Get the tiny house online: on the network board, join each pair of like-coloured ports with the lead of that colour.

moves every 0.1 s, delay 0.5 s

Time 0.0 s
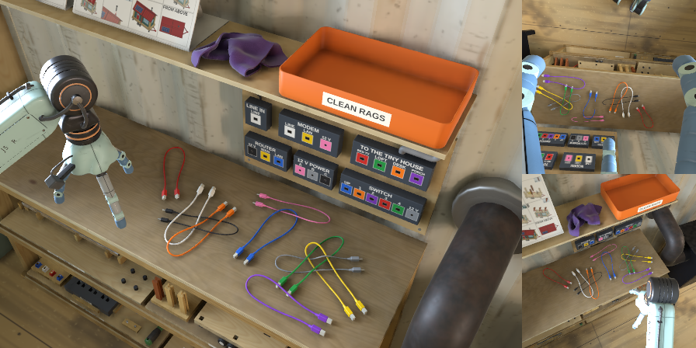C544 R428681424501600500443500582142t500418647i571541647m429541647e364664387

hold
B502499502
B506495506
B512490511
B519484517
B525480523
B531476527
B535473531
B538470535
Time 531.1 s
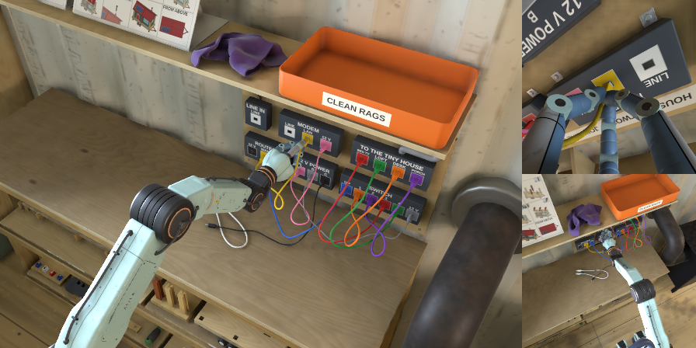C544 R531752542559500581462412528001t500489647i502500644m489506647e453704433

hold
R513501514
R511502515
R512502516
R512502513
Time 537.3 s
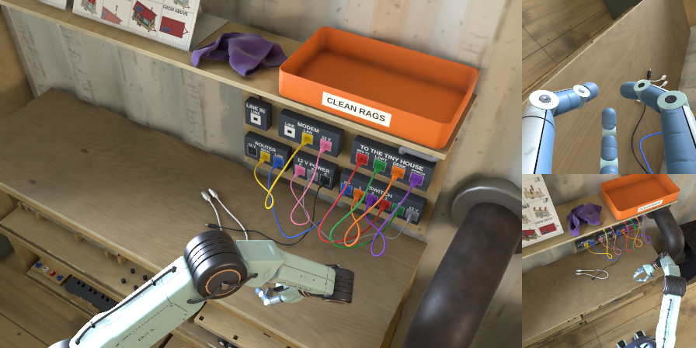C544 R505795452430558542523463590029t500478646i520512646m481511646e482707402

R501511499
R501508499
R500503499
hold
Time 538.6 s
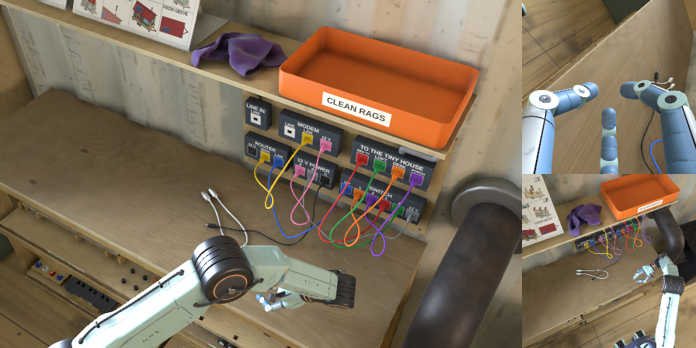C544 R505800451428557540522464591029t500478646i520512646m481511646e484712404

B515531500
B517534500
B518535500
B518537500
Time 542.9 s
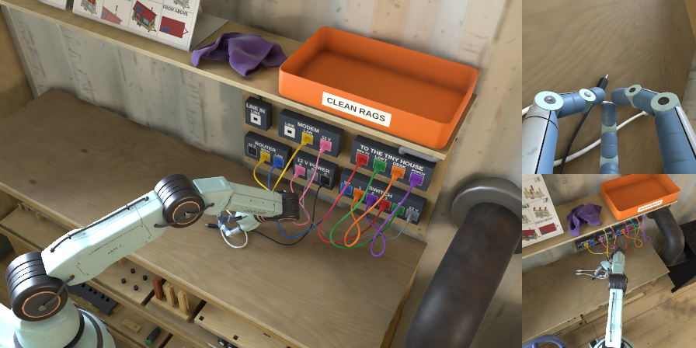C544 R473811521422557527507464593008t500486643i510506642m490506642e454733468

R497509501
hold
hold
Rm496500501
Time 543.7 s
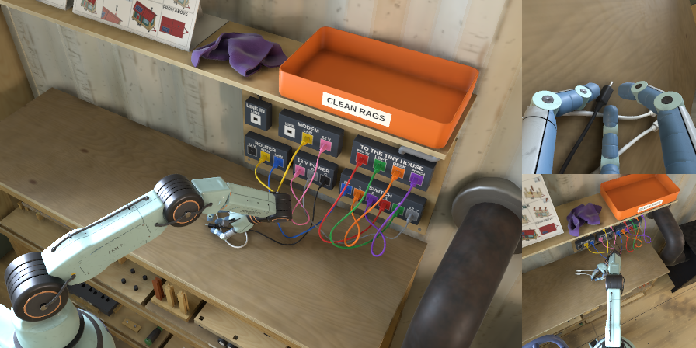C544 R467818523421557524503464593023t500480647i518510647m486511646e453736472

Rt500505500i495497500m502497501
R499503500t500503500i495497500m502497501
R499503500t500502499i498499499m499498500
R499503500t500506497i493496496m504494497
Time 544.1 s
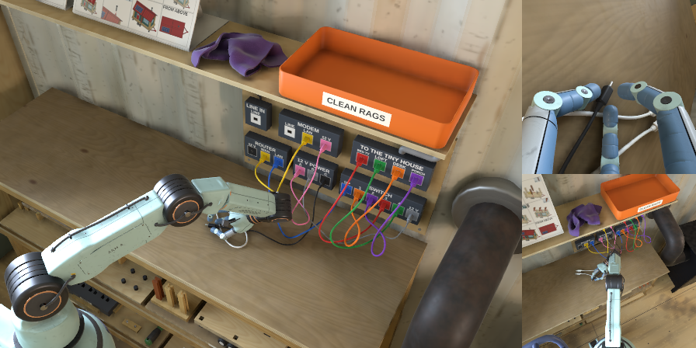C544 R467818523422557524503464593020t500482647i516509647m486510646e452736472

Rt500510495i489494493m508491494
Rt500512495i488493493m510490494
R499499500
R499497500i493496496
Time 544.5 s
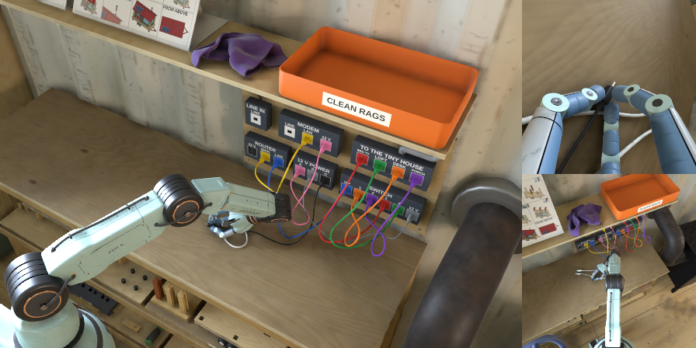C544 R467818523421557524503464593010t500486647i510506647m491509646e452737472

Rt500510495
R500499501
hold
R500499500
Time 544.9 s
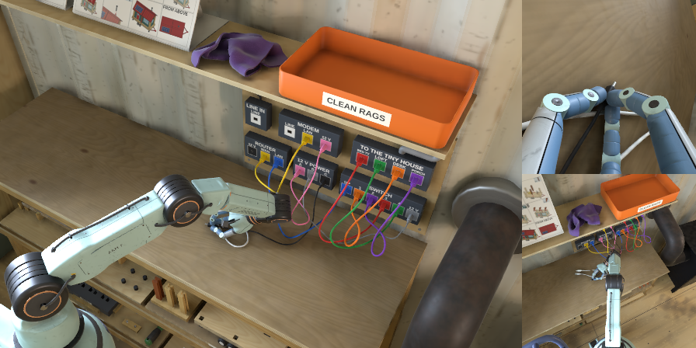C544 R467819523421557524503464593004t500488646i504503644m492510645e453737472

R500498500
R501491503
R502483505500501500500
R503480506503505499500
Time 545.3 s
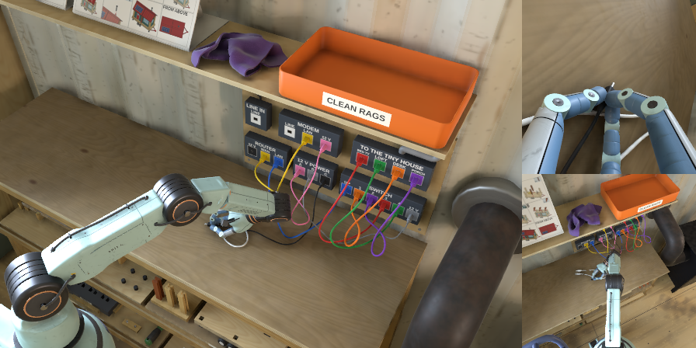C544 R467818524421557524503464593003t500488646i503502643m492510646e452736472

R503482505505511497500
R502486504507516496500
R502488503508519494500
R502490503507521492500
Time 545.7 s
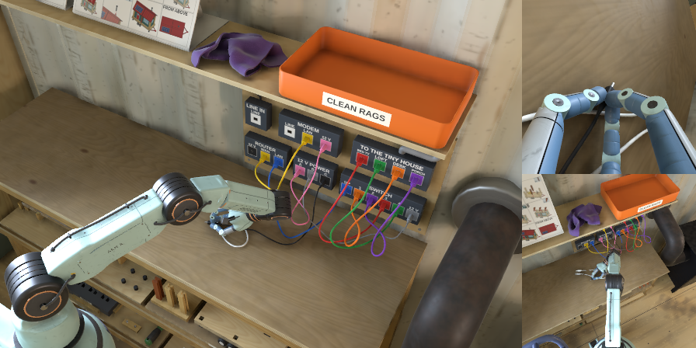C544 R467815524421557524503464593003t500488646i503502643m492510646e452735472

R501490504506521491500
R501490505505522490500
R501489505504522488500
R501489506502522487500
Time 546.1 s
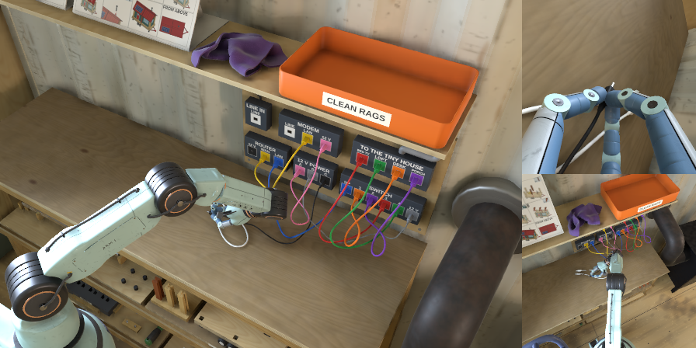C544 R468808527430557543518456588003t500488646i503502643m492510646e450724469

R501489507501522486500
R502489509500522486500
R503488510500522486500
R504488511500521487500
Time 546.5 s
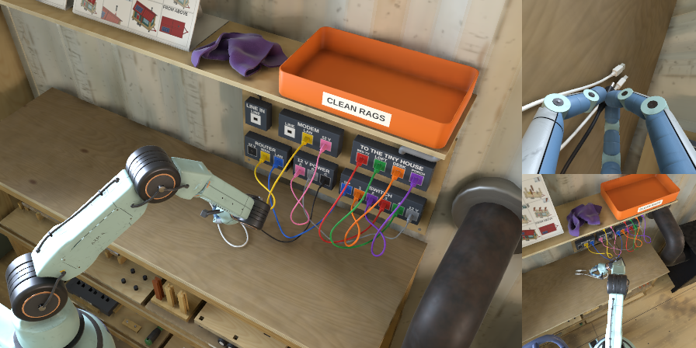C544 R470804530457560567538444574003t500488646i503502643m492510646e443706463

R504489512501520490500
R504490514503519492500
R505490514505518494500
R506490515507517494500
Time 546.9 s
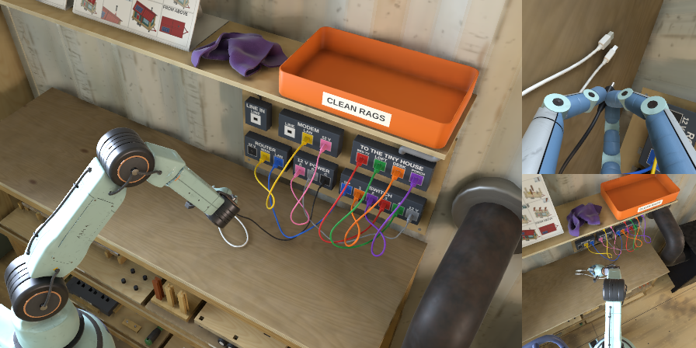C544 R472799534495564577547434558003t500488646i503502643m492510646e431691462

R507490516509517493500
R508492516509517492500
R508493517509517490500
R509493520508518488500
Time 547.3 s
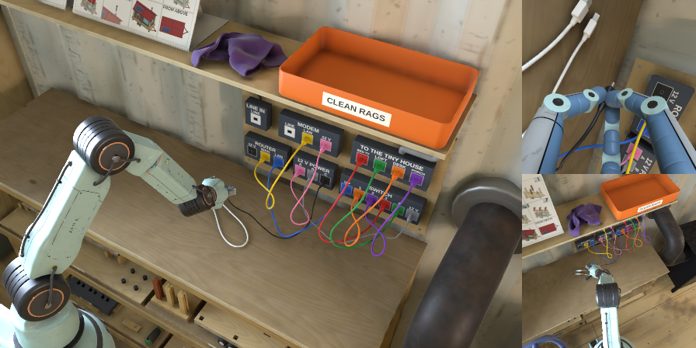C544 R474794539526560576552425541003t500488646i503502643m492510646e420684463

R511493522507518486500
R513495525506516486500
R514496526504513489500
R513497524502508494500
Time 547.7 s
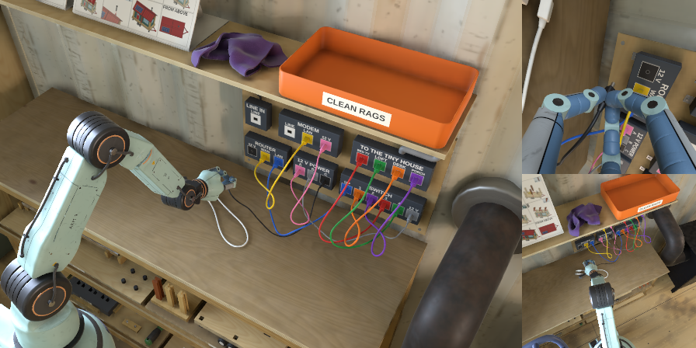C544 R477790546550547573551416519003t500488646i503502643m492510646e416685469

R510498519
R506499511
hold
hold
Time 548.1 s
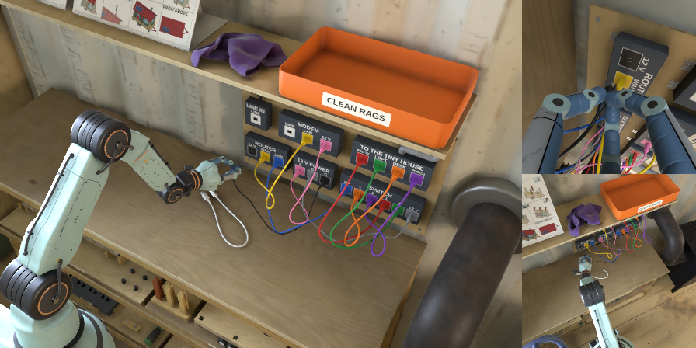C544 R483787556573529562537407500003t500488646i503502643m492510646e413692480

hold
hold
R501500502
R504500512499499500500m510489493
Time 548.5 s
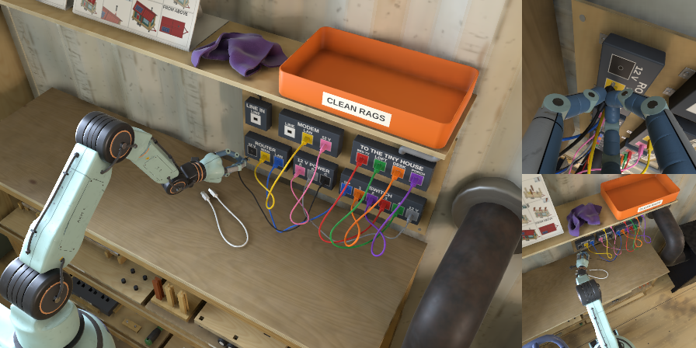C544 R487786562577526558534406497003t500488646i503502643m492510646e413697486

R507500522499498501500
R506500518499498501500
R504500507
hold
R502500500
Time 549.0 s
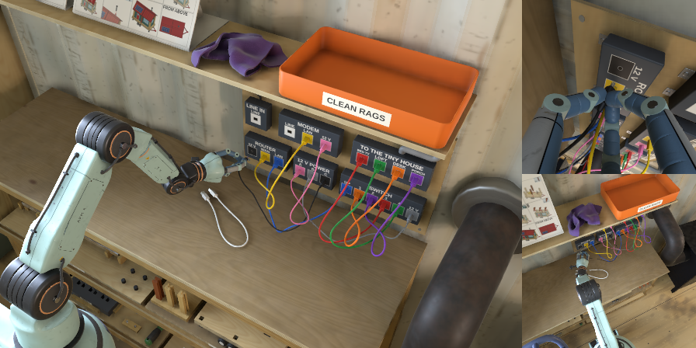C544 R487786563577526558534406497003t500488646i503502643m492510646e413698486

R502500501
R502500501
R502500501
hold
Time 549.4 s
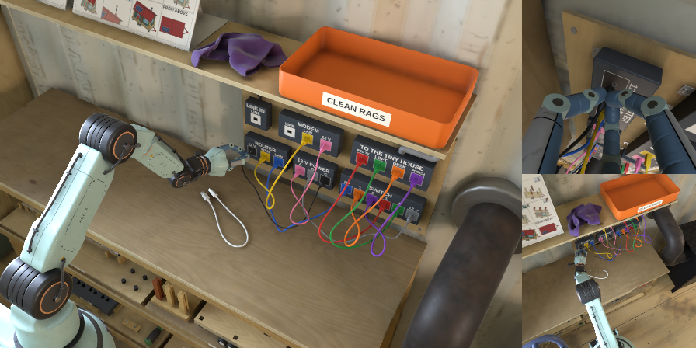C544 R489786569576527560534406499003t500488646i503502643m492510646e414700487

R501500501
R501500502
hold
R501501502
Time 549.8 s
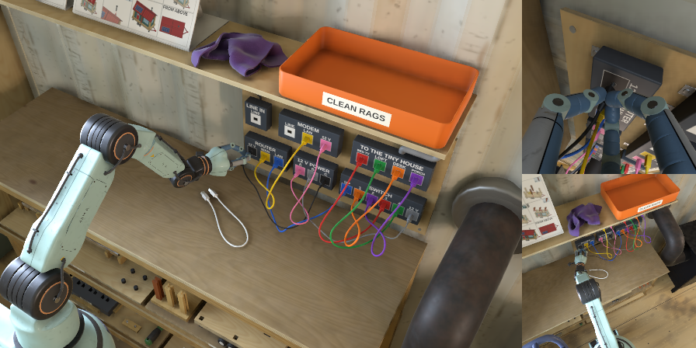C544 R490786570575527560534406499003t500488646i503502643m491509646e415700487

hold
hold
R501500502t500512494i493496495m513489491
Rt500513493i492495494m514488490
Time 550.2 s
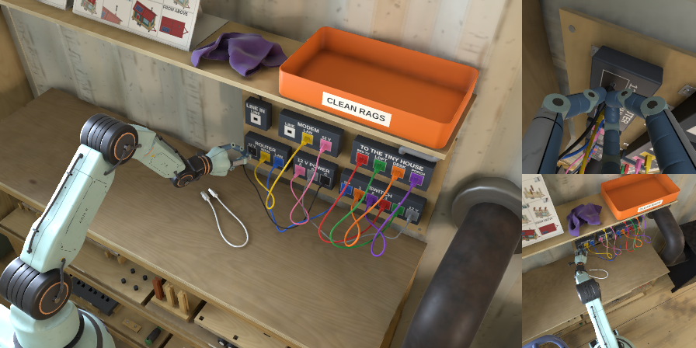C544 R490786570575527560534406499002t500488646i503502643m491509646e415700487

R500500502i491495494
Rm514488490
R500501503
R501500503
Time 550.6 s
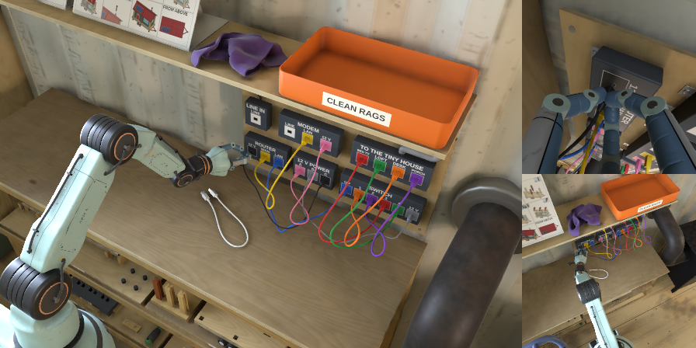C544 R490786570576527560534406499002t500488646i503502643m491509646e415701488

R502499502
R503500502
R504501502
R503502502
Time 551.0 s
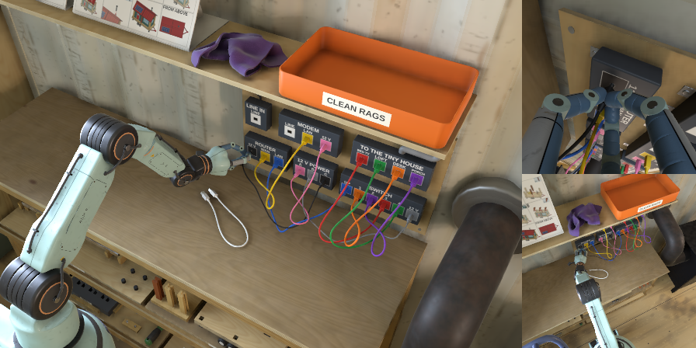C544 R490786570576527560534406499002t500488646i503502643m492509646e415701488

R502503503
R501502503
R501501504
hold
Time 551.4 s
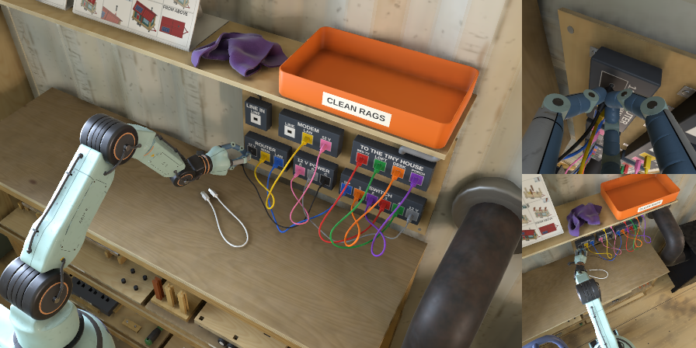C544 R490785570576527560535406499002t500488646i502501643m492509646e415701488

R502500503i493495495m515489490
hold
hold
hold
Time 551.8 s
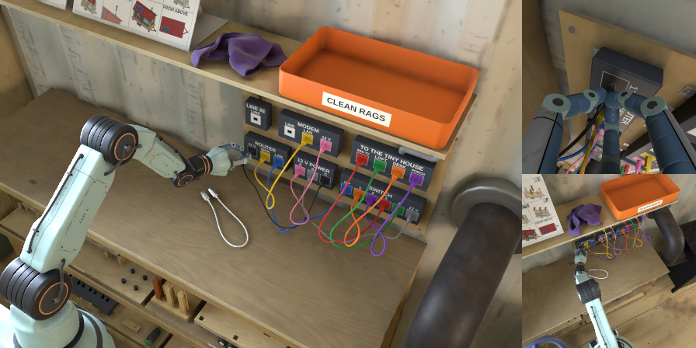C544 R490786570576527560534406499002t500489646i502502642m491509646e415701488

R501500501
R499500499
R498501496
R497501494
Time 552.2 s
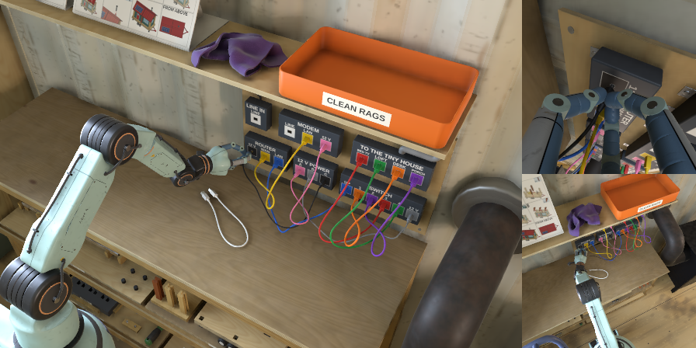C544 R490786570576527560534406499002t500489646i502502642m491509646e415701488

hold
hold
R500500499
hold
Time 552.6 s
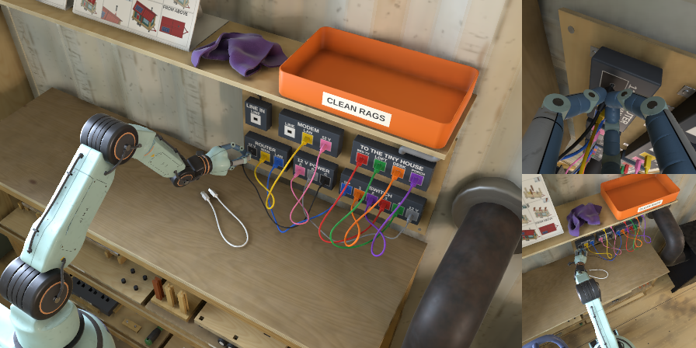C544 R490786570576527560534406499002t500489646i503502643m492510646e415701488

R500500500
R500500504501502499500t500514492i491494494m515487489
R499500506502503499500
R500500505502502499500
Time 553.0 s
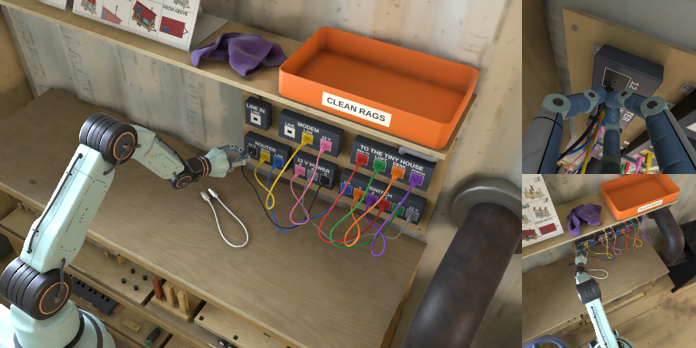C544 R489786569575527560534406499002t500489646i503502643m492510646e415700487

R502500503
R503500501
R503500501
R503500502
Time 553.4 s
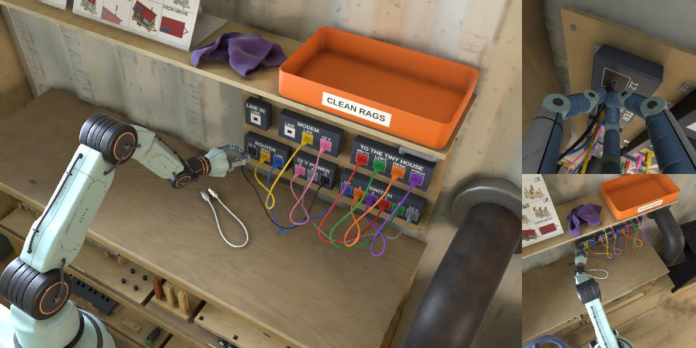C544 R489786569577526559534406497002t500489646i503502643m492510646e414700488

R503500502
R504500502
R504500503
hold
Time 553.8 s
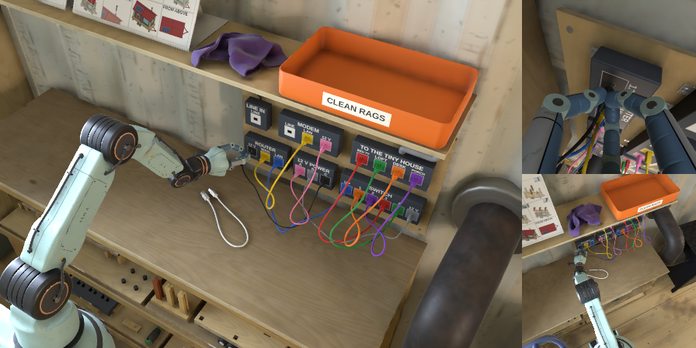C544 R490786570578525558533406495002t500489646i502501643m492510646e414702489

R503501504
R503501505
hold
hold
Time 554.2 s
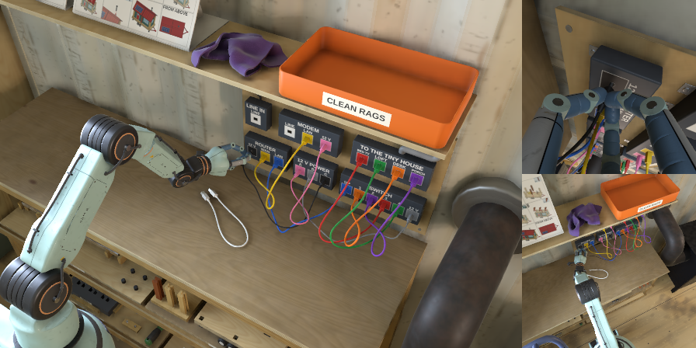C544 R490786570578525558533406496002t500489646i502501642m491510646e414702489

Rt499513494i492495495m516487489
hold
hold
hold
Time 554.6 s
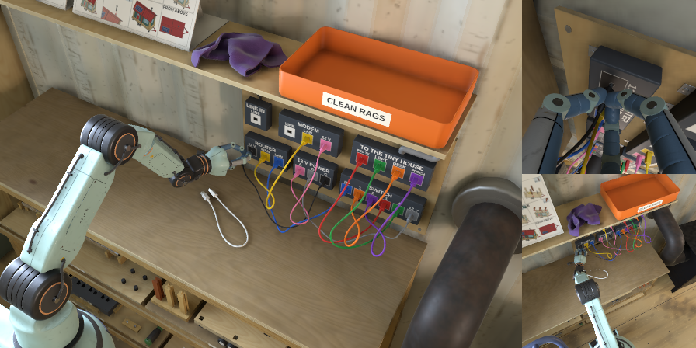C544 R490785570578524558533406495002t500489646i502501642m491510646e415702489

R501500502
hold
R501500503
R502500503t499513493i493496495m516488489
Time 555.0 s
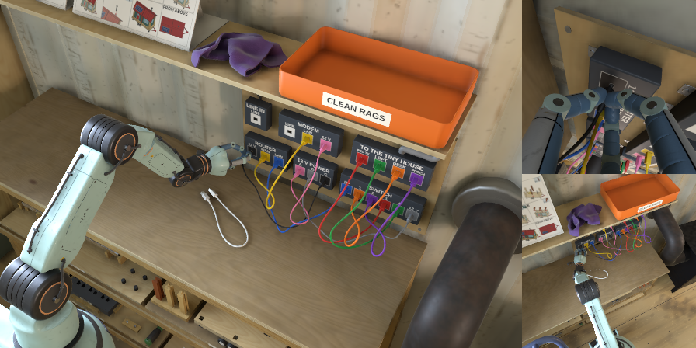C544 R490786570578524558533406495002t500489646i502501643m491510646e414702489

R503499503
R504500502
hold
R504502502
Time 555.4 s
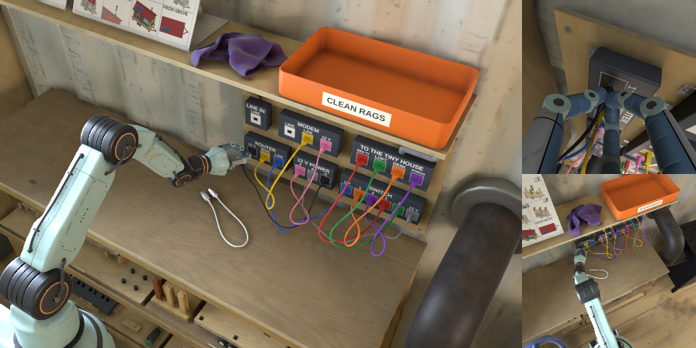C544 R490786571578525558533406495002t500489646i502501643m491510646e414702489

R503502502
R502502503
R501501504
hold
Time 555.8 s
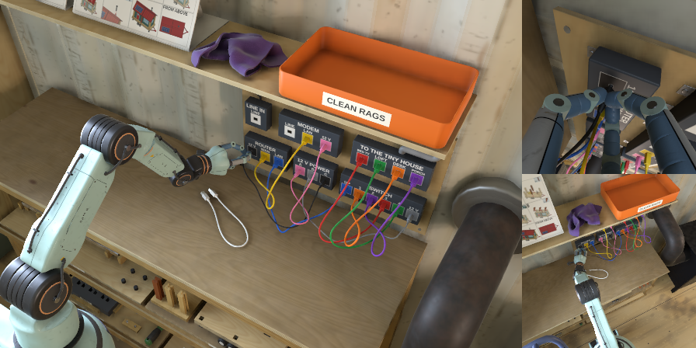C544 R490785571578525558533406496002t500489646i502502643m491510646e414702489

R503500503t499512494
R503500503
hold
hold
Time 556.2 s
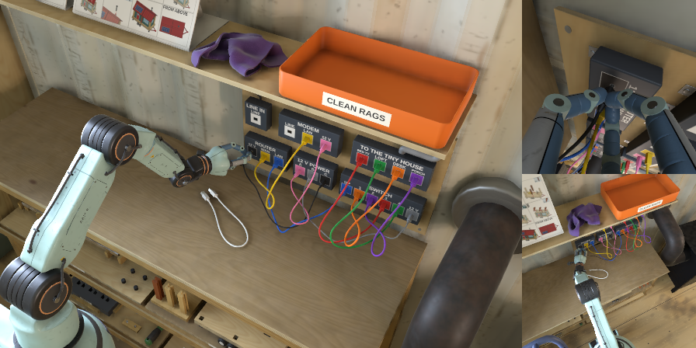C544 R490786571578524558533406495002t500489646i502502642m491510646e415702489

R502500501
R500500499
R499500496
R498500494
